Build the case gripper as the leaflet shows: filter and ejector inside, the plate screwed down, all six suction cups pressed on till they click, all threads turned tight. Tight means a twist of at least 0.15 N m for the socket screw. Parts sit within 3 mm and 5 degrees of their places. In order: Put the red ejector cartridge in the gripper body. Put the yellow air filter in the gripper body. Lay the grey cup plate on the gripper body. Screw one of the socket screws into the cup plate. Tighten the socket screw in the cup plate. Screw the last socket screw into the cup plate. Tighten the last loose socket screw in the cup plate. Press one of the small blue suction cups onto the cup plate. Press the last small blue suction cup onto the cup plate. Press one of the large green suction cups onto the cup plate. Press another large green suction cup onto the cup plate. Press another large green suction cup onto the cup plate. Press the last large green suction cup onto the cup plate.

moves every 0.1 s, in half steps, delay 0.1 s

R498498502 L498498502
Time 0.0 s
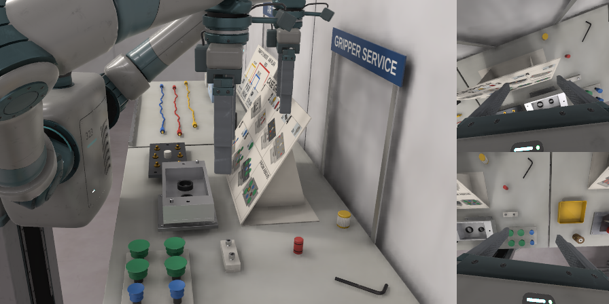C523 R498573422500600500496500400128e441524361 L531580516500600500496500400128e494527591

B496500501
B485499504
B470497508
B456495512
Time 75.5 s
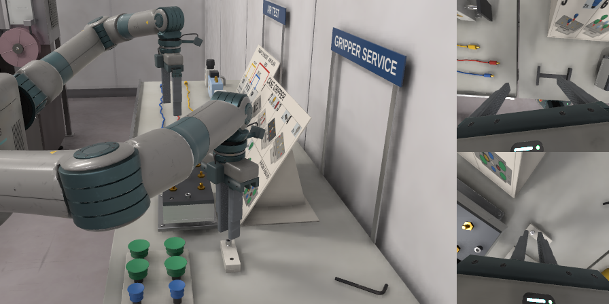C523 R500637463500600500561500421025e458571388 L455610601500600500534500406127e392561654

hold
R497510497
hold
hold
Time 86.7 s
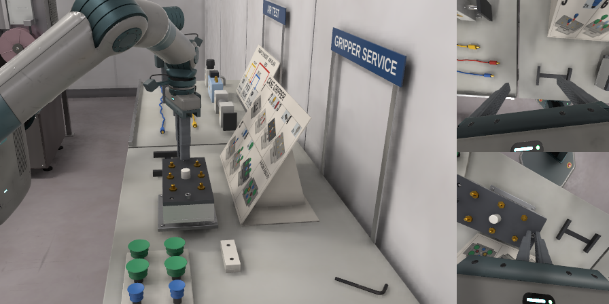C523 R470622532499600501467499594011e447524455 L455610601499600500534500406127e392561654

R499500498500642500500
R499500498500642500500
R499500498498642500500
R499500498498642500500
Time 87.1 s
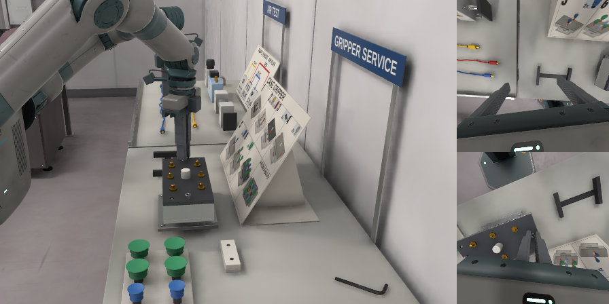C523 R470622532500600501545499589011e438516462 L455610601499600500534500406127e392561654

R499500498498634500500
R499500498500598500500
R499500498500546500510
R497500497500474500500e540522471
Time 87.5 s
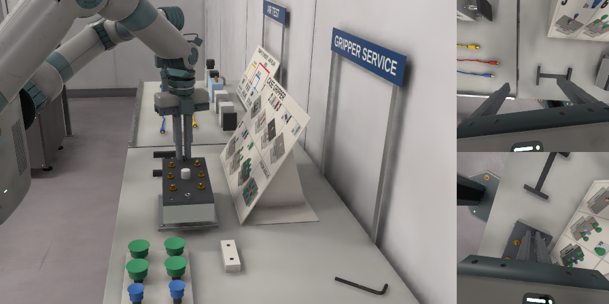C523 R470622532500600501594499535011e429511470 L455610601499600500534500406127e392561654

R497500497498412500500e588554429
R499498498500374500500
R503498497500358498500
R502496499500354498500
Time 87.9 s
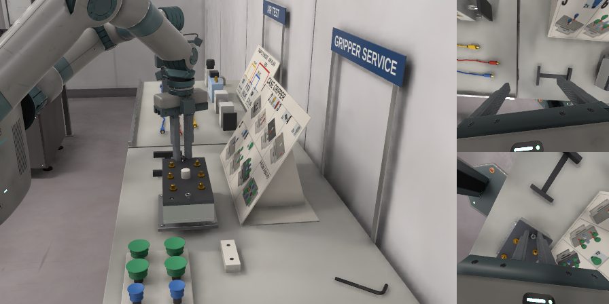C523 R470623532500600500579500562021e438517463 L455610601500600500534500406127e392561654

R498496500500352498500
R498496500500352498500
R499498498500352498500
R499500498500352500500
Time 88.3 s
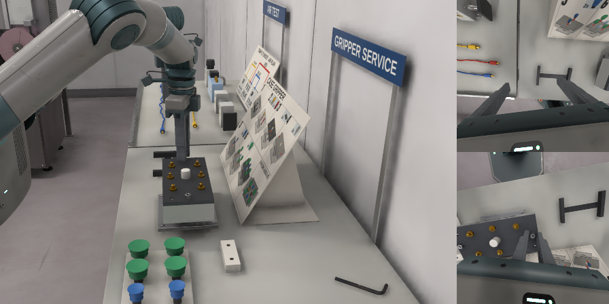C523 R470622532500600500507500600021e448525455 L455610601500600500534500406127e392561654

R499500498500352500500
R498498500500352500500
R498498500500354498500e534552486
R499498498500354498500
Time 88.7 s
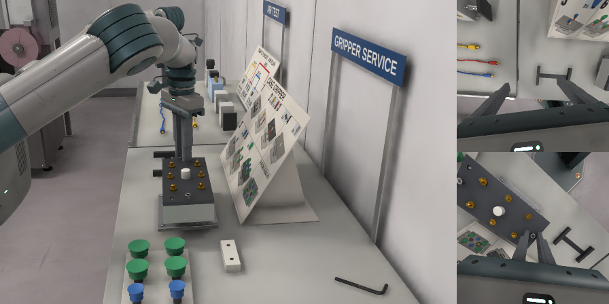C523 R470622532500600501431500572021e455535450 L455610601500600500534500406127e392561654

R499498498500352498500
R499498498500352500500
R499498498498352500500e524550496
R499498498498352500500
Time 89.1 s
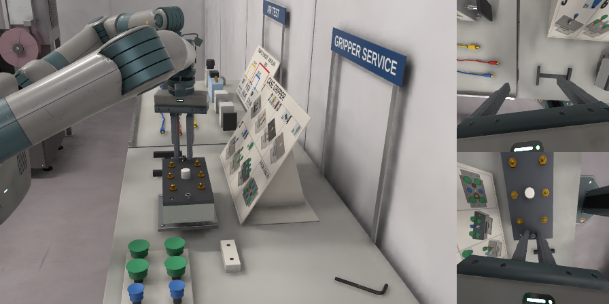C523 R470622532500600501400500497021e460543448 L455610601500600500534500406127e392561654

R497498497499352498500
R496498499500352498500
R497498497500352500500e516542500
R499498498500352500500
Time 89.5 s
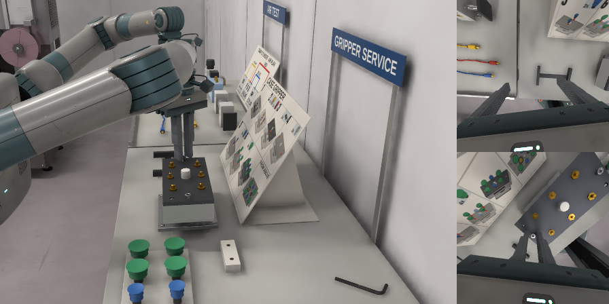C523 R470622532500600501427501431021e463550447 L455610601500600500534500406127e392561654

R499498498498352500500e509530504
R498500500500356498500e507522506
R498498500499362498500
R498498500500398498500
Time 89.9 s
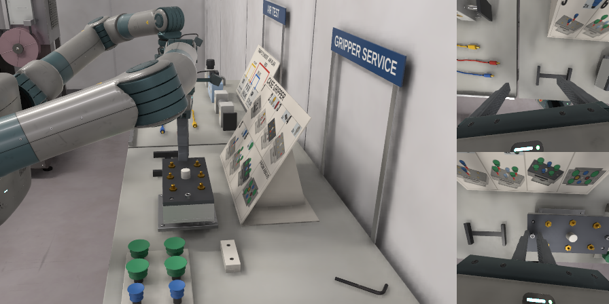C523 R470622532500600501502501400021e465556447 L455610601499600500534500406127e392561654

R497498497500444500478
R499498498500514500500
R499498498500576500500
R499498498500620500500e489470503
